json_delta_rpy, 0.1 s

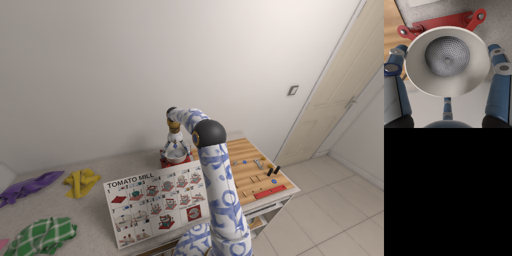R 600 52 1058, 2 3 -100, 64 76 3, 142, tips 0 -86 144, 76 43 144, -76 43 143. Base. Camera 24 125 1621, 78 -24 -57, -30 -96 0

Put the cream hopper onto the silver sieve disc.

{"arm": {"position": {"x": -0.1, "y": 0.0, "z": 2.9}, "thumb": {"thumb_x": 0.0, "thumb_y": -0.6, "thumb_z": -1.9}, "index": {"index_x": 0.9, "index_y": 0.5, "index_z": -1.0}, "middle": {"middle_x": -0.9, "middle_y": 0.5, "middle_z": -1.0}}}
